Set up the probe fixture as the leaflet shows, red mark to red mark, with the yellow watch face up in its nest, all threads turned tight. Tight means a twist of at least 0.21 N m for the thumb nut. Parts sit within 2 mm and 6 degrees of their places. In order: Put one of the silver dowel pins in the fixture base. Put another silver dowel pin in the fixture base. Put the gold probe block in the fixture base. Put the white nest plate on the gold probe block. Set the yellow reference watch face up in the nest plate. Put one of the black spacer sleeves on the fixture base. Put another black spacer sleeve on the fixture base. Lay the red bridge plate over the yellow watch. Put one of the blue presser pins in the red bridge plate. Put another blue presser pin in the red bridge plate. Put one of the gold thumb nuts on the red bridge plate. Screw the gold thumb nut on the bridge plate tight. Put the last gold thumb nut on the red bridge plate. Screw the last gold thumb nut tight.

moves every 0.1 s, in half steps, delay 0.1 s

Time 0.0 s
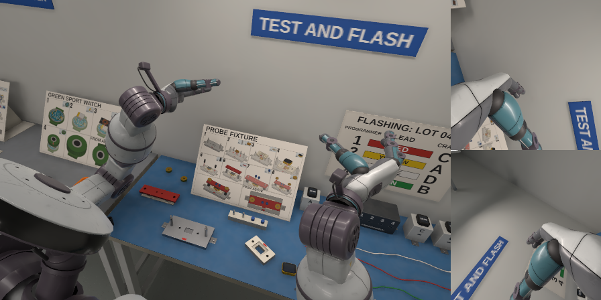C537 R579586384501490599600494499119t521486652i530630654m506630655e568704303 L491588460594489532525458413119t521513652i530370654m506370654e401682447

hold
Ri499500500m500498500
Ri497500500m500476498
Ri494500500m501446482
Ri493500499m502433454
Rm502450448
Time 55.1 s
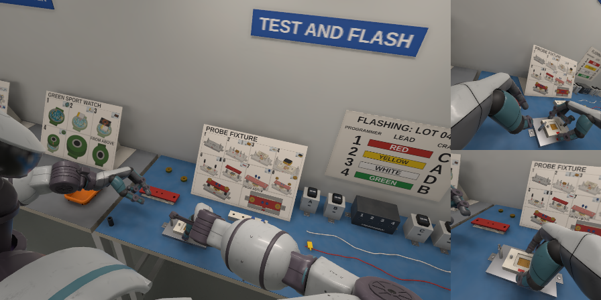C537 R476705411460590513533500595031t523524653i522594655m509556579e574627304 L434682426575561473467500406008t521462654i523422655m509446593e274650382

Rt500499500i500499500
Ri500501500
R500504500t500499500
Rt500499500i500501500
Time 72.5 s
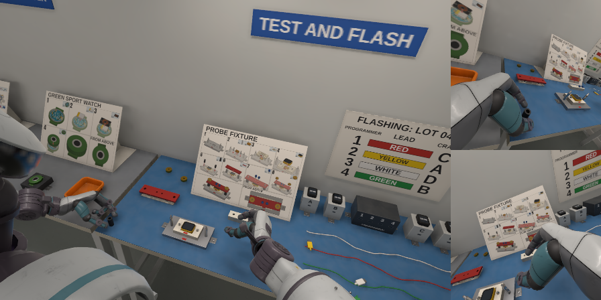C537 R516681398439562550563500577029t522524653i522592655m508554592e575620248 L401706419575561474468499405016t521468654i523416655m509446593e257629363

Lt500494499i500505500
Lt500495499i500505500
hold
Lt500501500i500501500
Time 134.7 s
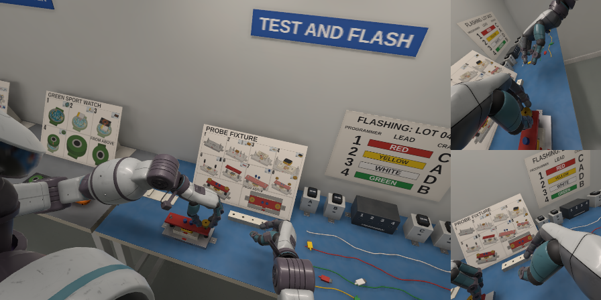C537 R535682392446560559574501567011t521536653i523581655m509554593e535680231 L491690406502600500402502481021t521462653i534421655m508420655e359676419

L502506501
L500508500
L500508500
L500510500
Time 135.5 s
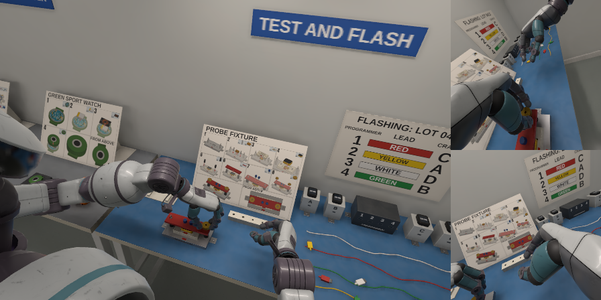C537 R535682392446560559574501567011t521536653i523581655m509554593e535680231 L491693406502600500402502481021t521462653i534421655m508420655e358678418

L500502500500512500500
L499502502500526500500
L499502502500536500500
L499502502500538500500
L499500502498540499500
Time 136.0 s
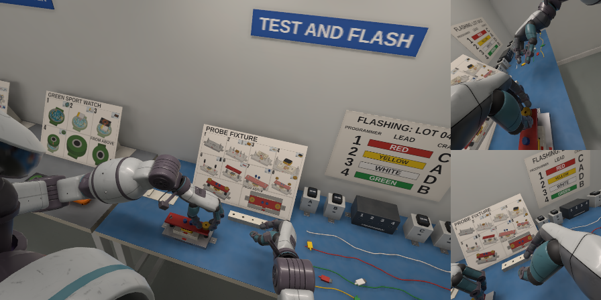C537 R535682392446560559574501567011t521536653i523581655m509554593e535680231 L491693406502600500400502492021t521462653i534421655m508420655e357675421

L499500502497540501500
L499500502499536502500
L500500500500532500500
L500500500498520499500
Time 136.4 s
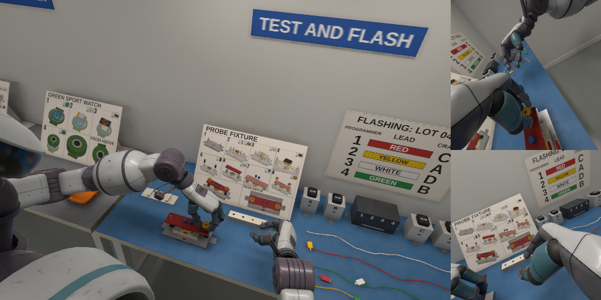C537 R535682392446561559574501567011t521536653i523581655m509554593e535680231 L491693406501600500403501523021t521462653i534421655m508420655e357670424

hold
hold
Lt501494499m501503499
Lt500498500i500501500m500501500
Lt500501500i500499500m500499500
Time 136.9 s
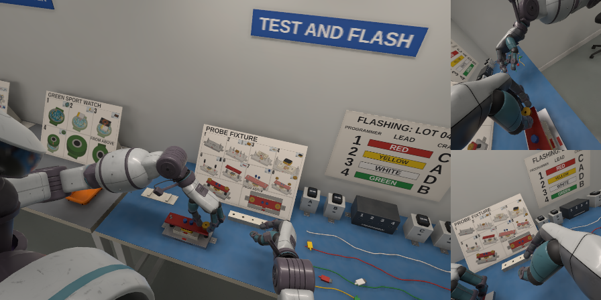C537 R535682392446560559574501567011t521536653i523581655m509554593e535680231 L491693406502600499405502532021t521462653i534422655m508420655e358669425

hold
Lt500501500i500499500m500499500
Li500499500m500499500
Lt500503500i500496500m500497500
Lt500506500i500495500m500494500
hold
Lt500503500m501498500
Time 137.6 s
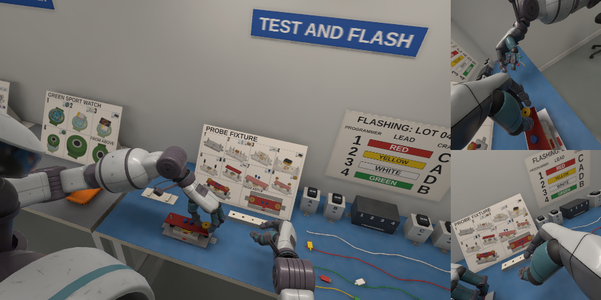C537 R535682392446560559574501567011t521536653i523581655m509554593e535680231 L491693406502600499405502532029t521466653i534417655m508416655e358669425

Lm501501500
hold
L503502499
L512504497
L523508497
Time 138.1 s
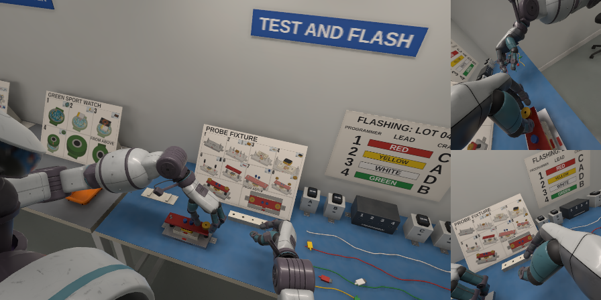C537 R535682392446560559574501567011t521536653i523581655m509554593e535680231 L491693406502600499405502532034t521469653i534415655m509414655e358669425

L528506515
L521502536
L486500540t500495499
L447500524t500495499
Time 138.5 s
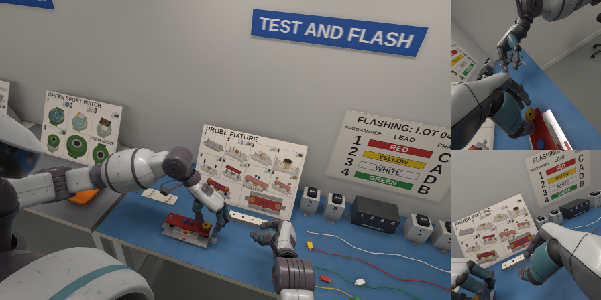C537 R535682392446561559574501567011t521536653i523581655m509554593e535680231 L495694409501600499405502532037t521473654i534415655m509415655e362669425

L437500474t500499500
L457500425
L504502420501502503500i499513498
L543504449i499509498m501509497
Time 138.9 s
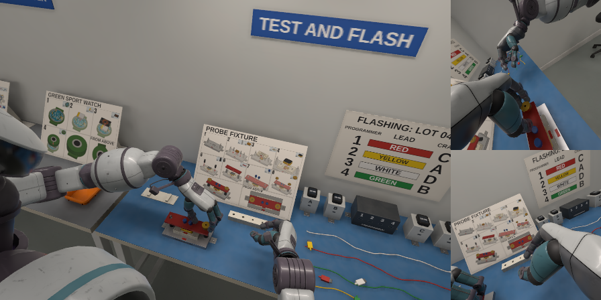C537 R535682392446560559574501567011t521536653i523581655m509554593e535680231 L487694408503600499405503531039t519467653i535405656m509411656e353670424

L558498522i500502500m500507498
L540502576i500499501m500502500e531478519
L490500579m500500501
L450500543t494493498i500499500m500499500
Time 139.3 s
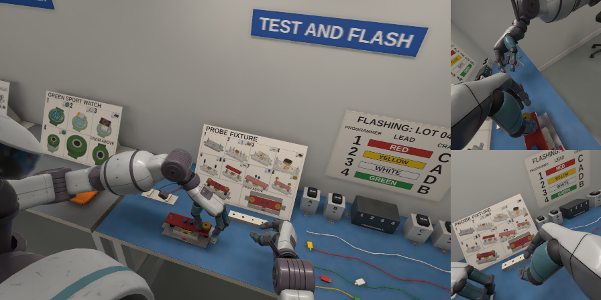C537 R535682392446560559574501567011t521536653i523581655m509554593e535680231 L495694407501600499405501532040t527476655i534416655m509416654e362670425

L439502474
L459500422
L504502420i500514498
L540504450t505503501i499509498m501509498
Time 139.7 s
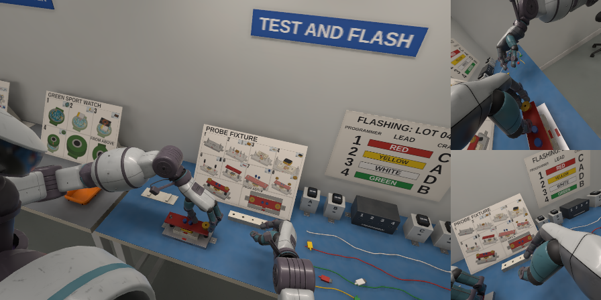C537 R535682392446560559574501567011t521536653i523581655m509554593e535680231 L487694406502600500405502531038t517466652i534409656m508407656e353669425

L555498523i500502500m500506499
L541500574t501501501i500499500m500501500
L493500578
L452500542t494493499
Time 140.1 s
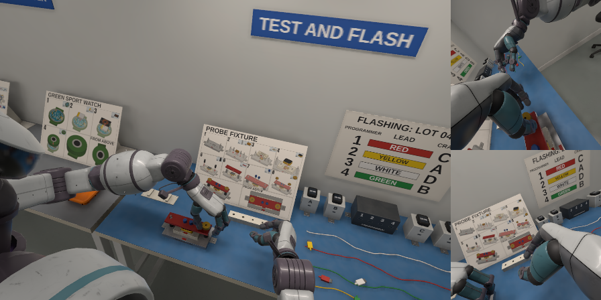C537 R535682392446560559574501567011t521536653i523581655m509554593e535680231 L495694407501600499405501532039t526475654i534416654m509416654e362670425

L438500476
L456500423t499499500
L502502419t501500500i500513498
L541504448i499509499
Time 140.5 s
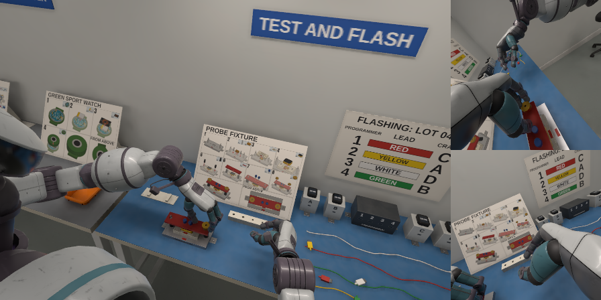C537 R535682392446560559574501567011t521536653i523581655m509554593e535680231 L487694407502600500405502531038t516466652i534409655m508407656e353669424

L557498524i500502500m500507498
L540500576i500499501m500501500
L491500577
L450500541t494493499e444484507
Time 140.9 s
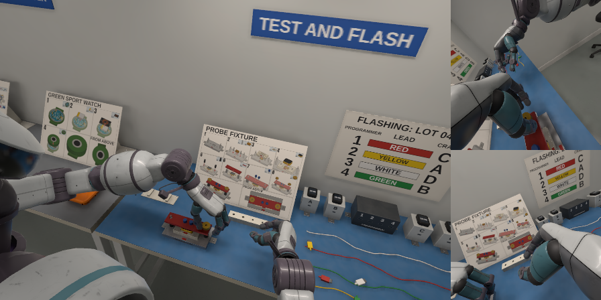C537 R535682392446560559574501567011t521536653i523581655m509554593e535680231 L494694404501600499405501532037t527473654i534417654m509416654e362670425

L439502474
L458500424t500499500
L504502420i500514498
L540504450t505504501i499509498m501509498
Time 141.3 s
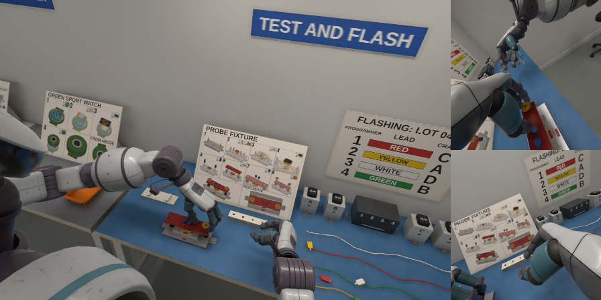C537 R535682392446560559574501567011t521536653i523581655m509554593e535680231 L487694408502600500405502531039t518468653i534405656m508411655e353669425

L555500523t501501500i500502499m501507498
L540500576t500501500i500499500m500501499
L493500578
L452500542t494493499
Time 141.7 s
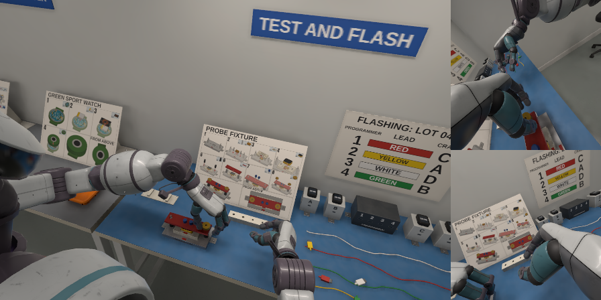C537 R535682392446560559574501567011t521536653i523581655m509554593e535680231 L494694404501600499405501532037t526473654i534417654m509416654e362670425

L439500474t499497499i500499500
L456498423t500499500m500500501
L502502419i500513498
L540504450i499509499
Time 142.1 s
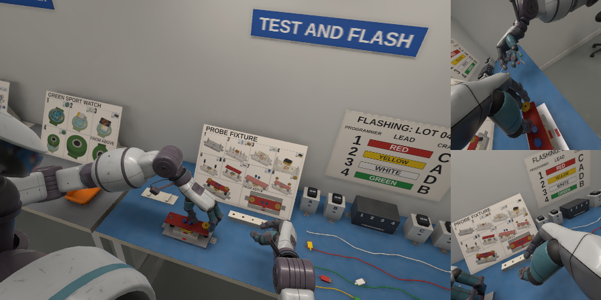C537 R535682392446560559574501567011t521536653i523581655m509554593e535680231 L487694408502600499405502531039t519467652i534405656m508412655e354670424

L557500524i500502500m501507498
L541500574i500499500m500501499
L492500575
L450500541t495493499i500499500
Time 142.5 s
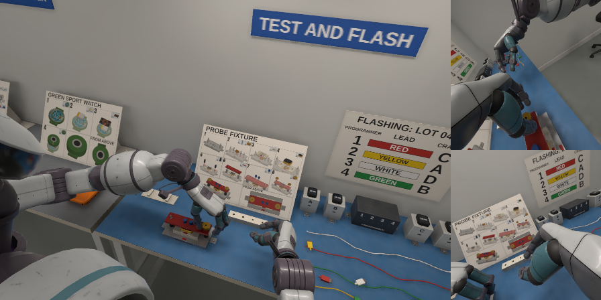C537 R535682392446560559574501567011t521536653i523581655m509554593e535680231 L494694404501600499405501532038t526474654i534417654m509416654e362670425

L438500476e435496492
L458500424t500499500e462508487
L504502420i500514499
L541506448t506504501i499510499
